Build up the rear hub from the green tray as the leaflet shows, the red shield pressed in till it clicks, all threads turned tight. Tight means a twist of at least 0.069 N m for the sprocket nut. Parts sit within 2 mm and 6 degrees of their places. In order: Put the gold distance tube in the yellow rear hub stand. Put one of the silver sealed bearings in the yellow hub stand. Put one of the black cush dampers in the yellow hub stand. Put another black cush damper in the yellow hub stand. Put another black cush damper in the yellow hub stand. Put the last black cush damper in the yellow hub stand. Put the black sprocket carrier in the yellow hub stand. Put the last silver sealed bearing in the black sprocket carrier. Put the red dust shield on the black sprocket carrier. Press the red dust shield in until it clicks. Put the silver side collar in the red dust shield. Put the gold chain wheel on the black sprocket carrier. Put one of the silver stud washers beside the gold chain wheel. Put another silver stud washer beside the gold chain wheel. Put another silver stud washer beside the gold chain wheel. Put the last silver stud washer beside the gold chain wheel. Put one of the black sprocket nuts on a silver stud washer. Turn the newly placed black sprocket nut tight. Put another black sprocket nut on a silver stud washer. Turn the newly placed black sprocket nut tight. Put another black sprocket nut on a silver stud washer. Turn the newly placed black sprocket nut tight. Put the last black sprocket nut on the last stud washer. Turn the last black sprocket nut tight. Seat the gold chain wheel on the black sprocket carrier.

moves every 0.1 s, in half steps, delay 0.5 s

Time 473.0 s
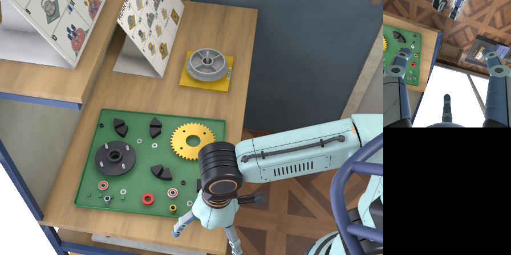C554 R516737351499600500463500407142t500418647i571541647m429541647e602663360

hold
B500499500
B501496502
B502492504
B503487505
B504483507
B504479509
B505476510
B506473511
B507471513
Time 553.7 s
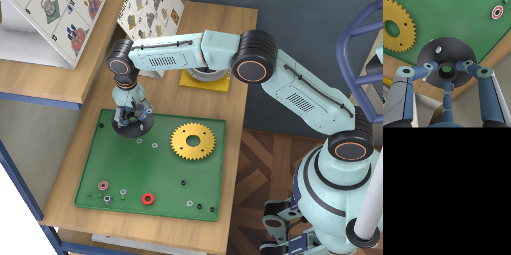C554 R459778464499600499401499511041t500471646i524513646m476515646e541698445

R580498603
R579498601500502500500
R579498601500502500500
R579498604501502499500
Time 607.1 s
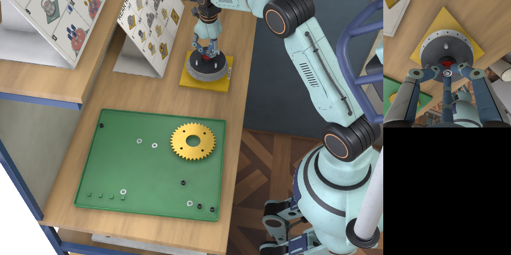C554 R517789543502600500600498504017t500485646i515509647m485509647e565693480

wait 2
R501484499
R500470494
R497470481
R492478464
R490488437500498500500
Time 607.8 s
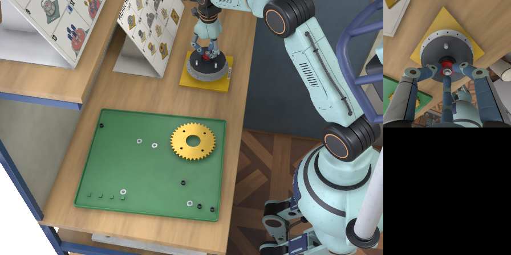C554 R517789543502600500600498504024t500480646i518510647m482510647e565693480

R485496414500496500500
R484500394500496500500
R480500381499496501500
R479498377499494501500
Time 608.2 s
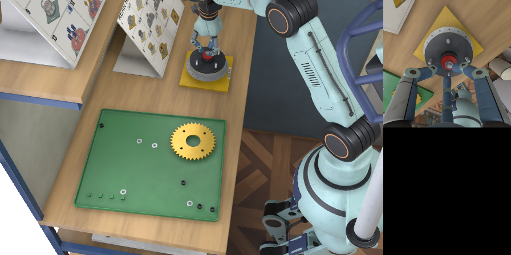C554 R516784540502600500600498504024t500480646i518510647m482510647e566690478

R479498377499492501500
R479500374499492501500
R481500378499494499500
R481500378499496499500
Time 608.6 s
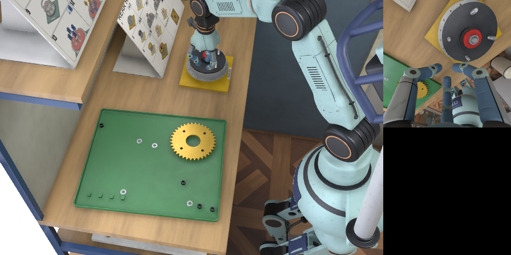C554 R513783520501600500600499506024t500480646i518510647m482510647e568682467

R480500384499496501500
R482504395499496501500
R487510416
R489530443499498501500
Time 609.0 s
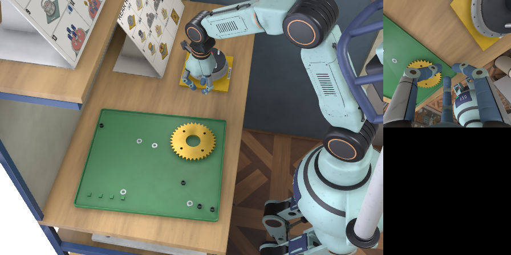C554 R509783492500600500599500512024t500480646i518510647m482510647e571675453

R495550467
R497566484
R499572496
R500556500
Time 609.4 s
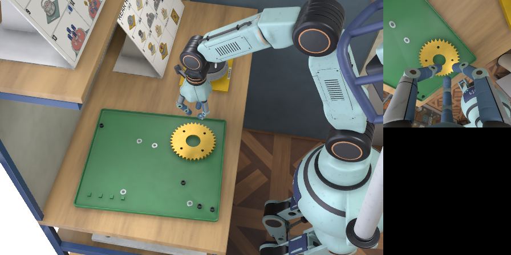C554 R506783468500600501599499514024t500480646i518510647m482510647e574672443

R501534501
R500514500
R500504500
hold
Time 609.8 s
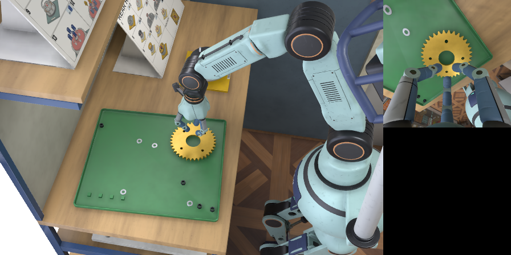C554 R505795461500600500599500515024t500480646i518510647m482510647e569674442

hold
Rt500495502i504503501m496502501
Rt500473505i524514505m476513505
Rt500447501i552530499m448530499
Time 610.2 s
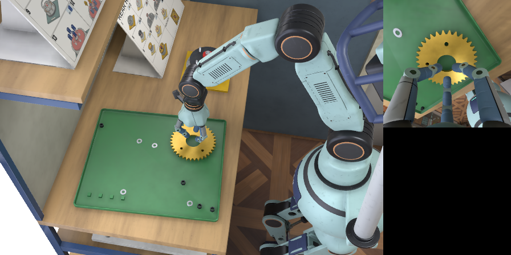C554 R505802461500600500599500515024t500480646i518510647m482510647e564677444

Rt500425485i561535490m439535490
Rt500439479i556532479m445532479
Rt500460478i536521478m464521478
hold
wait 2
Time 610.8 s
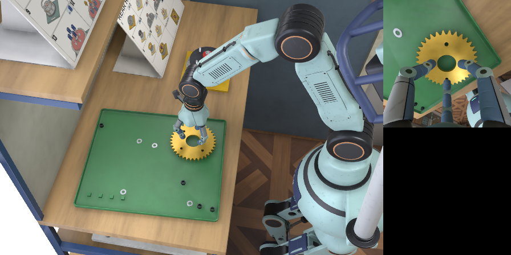C554 R505802461500600500599500515071t500456651i537522652m463521652e564677444

hold
hold
R500506500t500510509i490494508m510494508
R500510500t500512510i489493508m511493508
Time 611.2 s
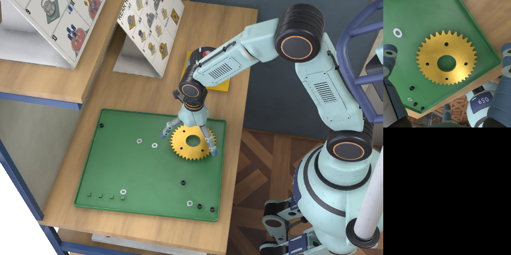C554 R505802461500600500599500515142t500399634i592553631m408553631e564677444

R499512501t500512509i489494508m511494508
R497512500t500513509i492496505m507496505
R499514499t500504504i495497504m505497504
R499514499t500503502m504498503
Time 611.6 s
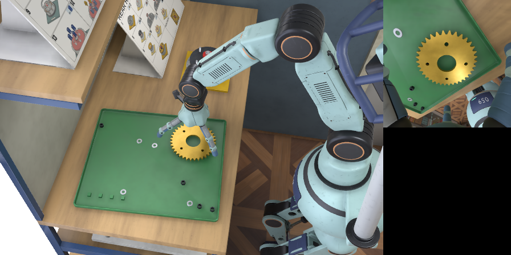C554 R505802461500600500599500515142t500391627i593554631m408553631e564677444

R500514500t500503502i497498503m503498503
R499514501500500503500t500505502i496497503m505497503
R499514501t500503502i498499501m501499501
R500514500500500500500t500504502i492495504m508495504
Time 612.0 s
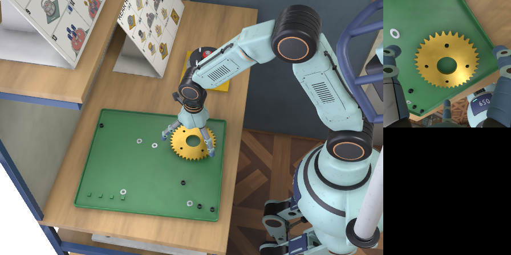C554 R505804461500600500599500515142t500407639i581547639m419547639e563678444

R500514500t500498499i499500500m500501500
R500514500t500499500i501501499m499501499
R500512500t500499500
R500510500
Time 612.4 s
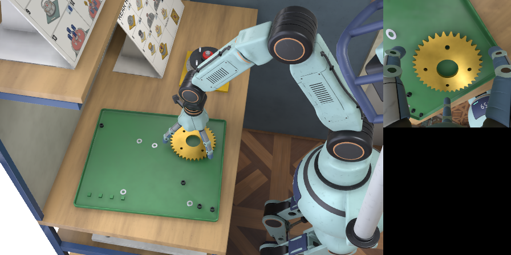C554 R505808461499600500599501515142t500411642i577544643m423544643e561680445

R500506500
hold
hold
Rt500515503i492495504m509495504
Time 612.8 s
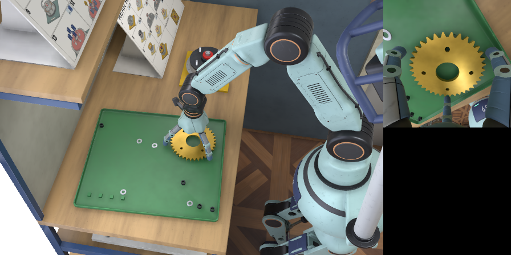C554 R505811461499600500599501515142t500410642i575544643m425544643e559681445

hold
hold
Rt500497500i491495502
Rt500493499i492495503m509494503
Rt500501502i484491505m518489506
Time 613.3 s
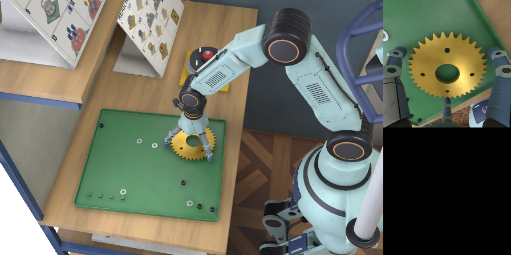C554 R505812461499600500599501515142t500412643i577544642m423544643e558682445

Rt500511504i475486506m527484507
Rt500514504i472486505m529484506
Ri473487505
Rm528486505
hold
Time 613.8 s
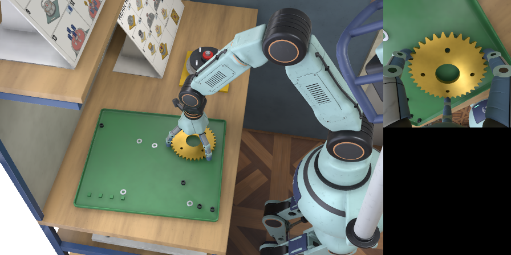C554 R505812461499600500599501515142t500419645i569540645m429541645e558682445

hold
Ri473488505
hold
hold
R500498500
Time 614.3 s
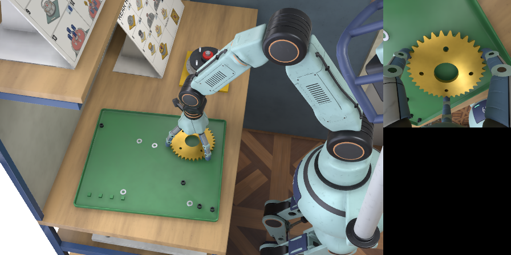C554 R505812461499600500599501515142t500418646i569537646m431538646e558682445

R500494500
R500486500
R500476503
R502466511
R504456520
R505452530
R506450540
R509450553500502500500t500514504i473489505m528488505
R512450564
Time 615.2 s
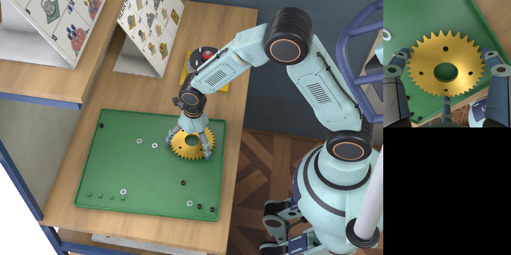C554 R505810461499600500599501515142t500418646i568536647m431538646e560681445

R514450573
R514452579500502500500
R515456586
R515464586501502499500
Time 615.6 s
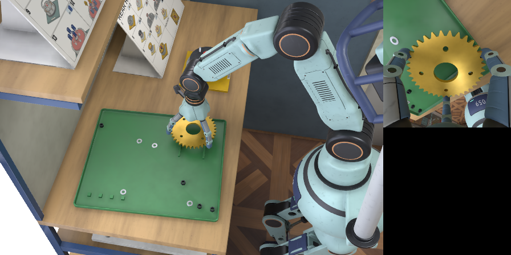C554 R505801468499600500599501515142t500418646i568536647m431538646e565677446

R514470589501504499500
R515478586
R516486587500502500500
R516490587500502500500
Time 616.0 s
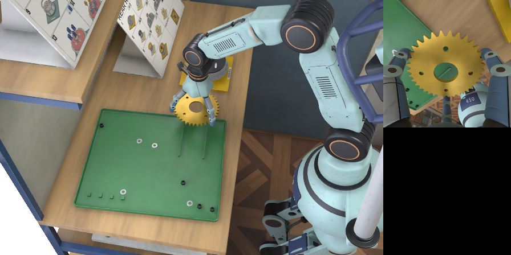C554 R508790484499600499599501514142t500418646i568537647m431539646e570675450

R515494586501502499500i474489504m527486505
R515496586503502500500
R512496580501502501500
R512494574500502500500
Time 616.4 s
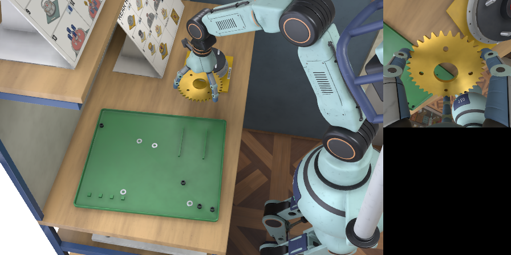C554 R511785503499600499599501512142t500418646i568537647m431539646e570677457

R512496564501502499500
R509496556503502500500
R509496543
R505498533
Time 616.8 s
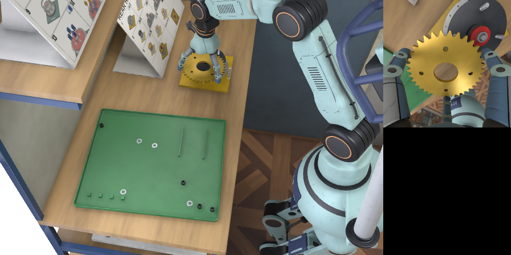C554 R514784523500600499599500510142t500418646i568537647m431538646e568682467

R504506523
R503512513
R501516504
R500518500
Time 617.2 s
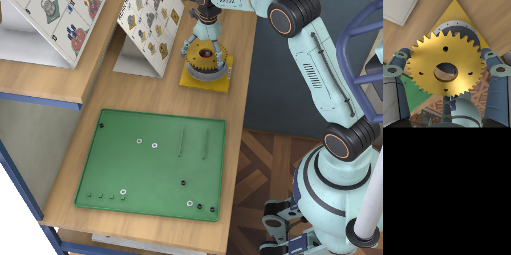C554 R516784538500600499600500509142t500418646i568537647m431538646e567688475

R499514499
R500508497
R501500499
hold
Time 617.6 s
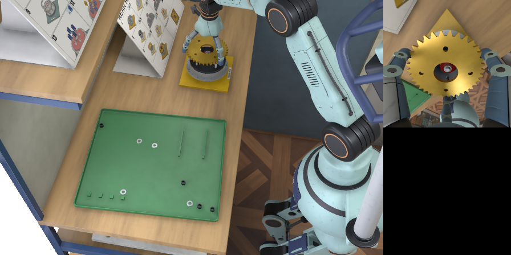C554 R517786543500600500600500508142t500418646i568537647m431538646e566691479

hold
hold
hold
hold
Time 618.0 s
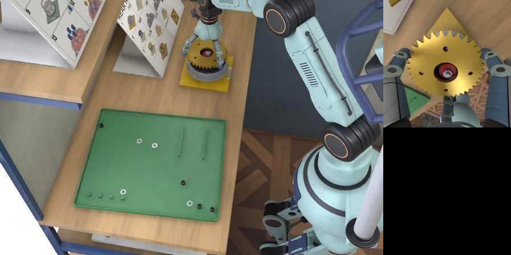C554 R517790543500600500600500508142t500418646i568537647m431538646e566692480

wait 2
R501496499
R504498499
R506498500
R504498499
R504498499499500501500
R501502499
R500508500
R500516500
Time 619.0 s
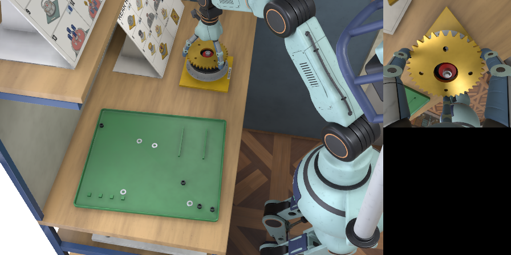C554 R517791543500600500600500508142t500418646i568537647m431538646e566692480

R501520499
R500516500
R499508499
R500502497t500515504i475490504
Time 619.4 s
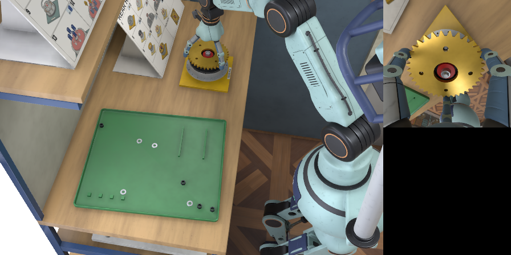C554 R518792543499600500600501508142t500418646i568537647m431538646e566692480

R501498499
hold
hold
hold
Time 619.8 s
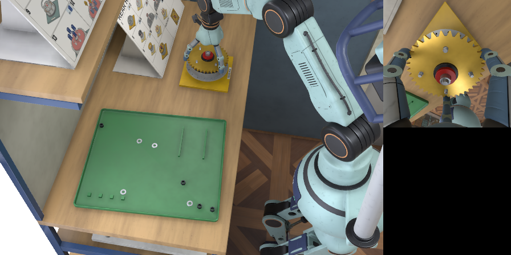C554 R518796543499600499600501508142t500418646i568537647m431538646e565694482

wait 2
R500502500t500507502i488495503m513493504
Rt500499500i500500501m500500501
Rt500498500i502501500m498501500
Rt500496499i503502500m497502500
Rt500493497i507505497m494504497
Rm495504497
Rt500497498i504504497
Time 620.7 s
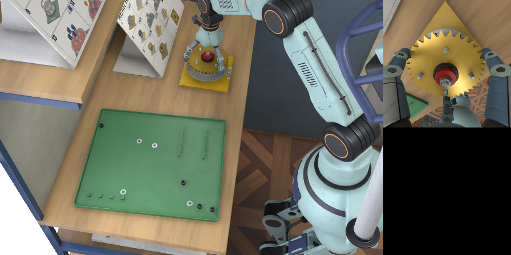C554 R518797543499600500600501508142t500418646i568537647m430539646e565694482

Rt500501500m499502499
hold
Rm501500500
hold
hold
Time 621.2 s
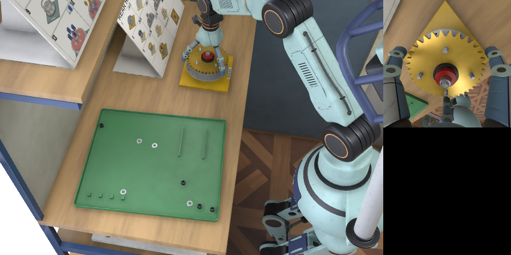C554 R518797543499600500600501508142t500410643i576542644m424543644e565694482

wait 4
R500486500
R500472500
R500452500
R500438500
R500448500
R500466500
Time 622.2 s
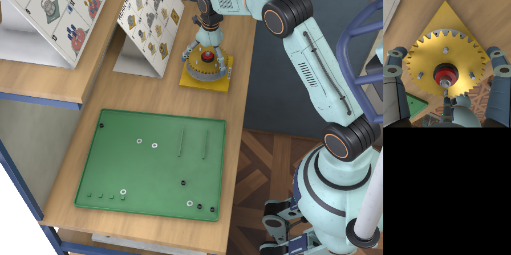C554 R518797543499600499600501508142t500412643i576544643m424544643e565694482

R500484500
R500494500
hold
hold
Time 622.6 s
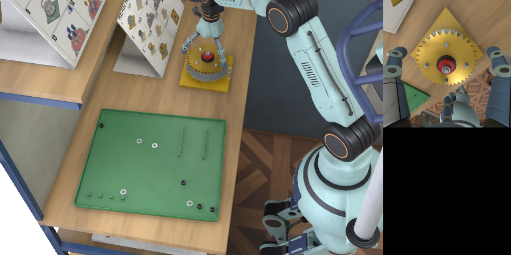C554 R518786543499600500600501508142t500412643i576544643m424544643e567691479

hold
Rt500501501i499500501m501500501
Rt500503502i498499502m502499502
Rt500505503i496498503m504498503
Rt500505503i495497503m505497503
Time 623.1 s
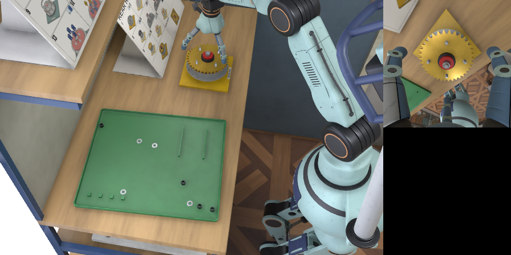C554 R518783543499600499600501508142t500412643i576544643m424544643e568690478

Ri496498502
Rm502499501
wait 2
R499500499t500506500i495497500m506497500
R498500494t500512500i489494500m511494500
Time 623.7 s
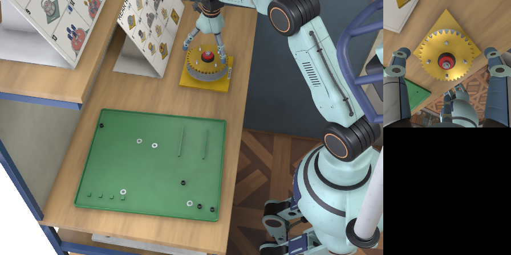C554 R518783543499600499600501508142t500417646i573542646m428542646e568690479

R492500488m510494500
R490500482t500509499i491495499m509494499
R486500475t500506500i490494500m510494500
R483498469t500506500i490494500m510494500
R481500463t500506500i489494500m511494500
R476500457t500506500i490494500m511494500
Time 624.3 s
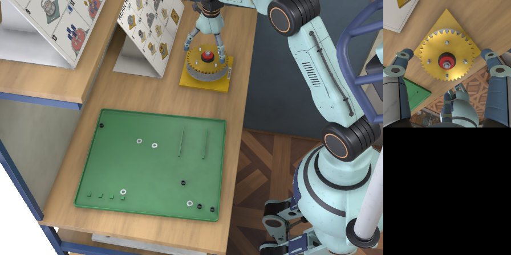C554 R517783543499600499600501508136t500424647i566538647m434538647e568690478

R473500452t500507500i490494500m510494500
R469498447t500508500i490494500m511494499
R471500446t500509500i490494496m510494495
R469500444t500509500i490494492m510494491
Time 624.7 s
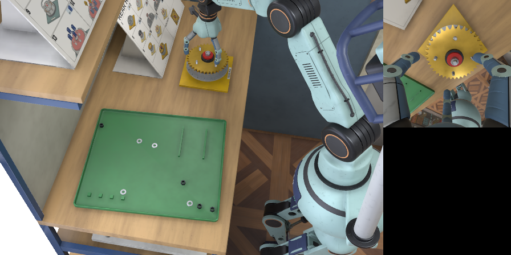C554 R515783537499600500600501508111t500434647i554531647m446531647e567688475

R469500444t500509499i489494487m511494487
R469500444t500509498i490494489m510494490
R469500444499500499500t500512493i490494493m510495494
R468500443t500512490i490494497m509495498
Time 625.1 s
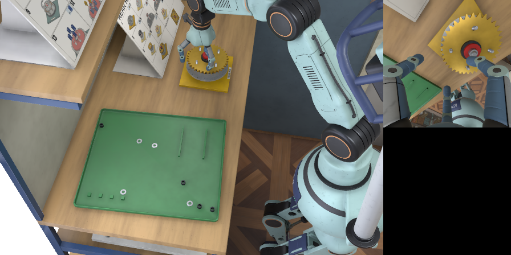C554 R509783527499600500600501508087t500442647i542524647m458524646e565686470

R469500444500500500500t500513488i490495500m505497500
R469500444t500511492i495498500m504497500
R468500443t500509495i496498500m504498500
R468500443t500506499
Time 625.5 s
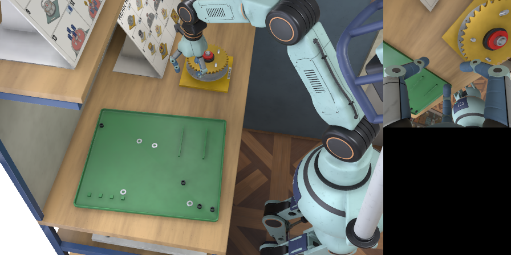C554 R502783514499600500600501508059t500453646i529517635m472516634e564684464

R469500444t500505500
R469498444500500500500t500505500m501499500
R469498444t500503499i499499499m501499499
R469500444t500505498i495497497m505497497
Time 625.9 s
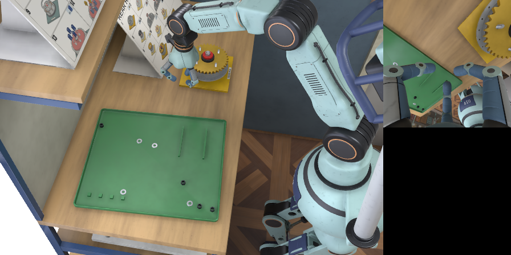C554 R496783501500600500600500508035t500469634i519511633m480512633e562683459

R469500444t500501499i498499499m502499499
R469500444t500504498i495497497m505497497
R468500443t500501501i503501502m498501502
R468500446
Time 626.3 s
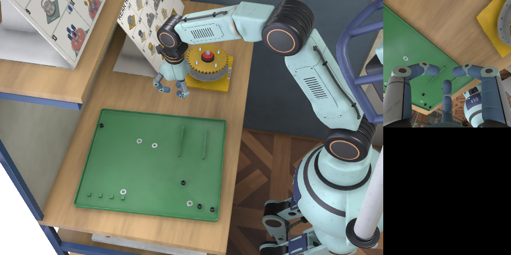C554 R489783489500600500600500508026t500476633i517510633m483510633e560683454

R473500452
R474500456m498501501
R478500463i501501500
R482502468
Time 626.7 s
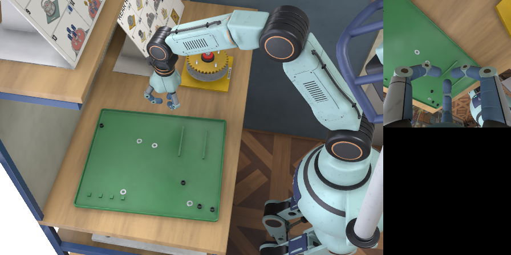C554 R482783476500600500600500508019t500480631i514508631m486508631e557684449

R486510475
R490524480
R492546485
R495568491
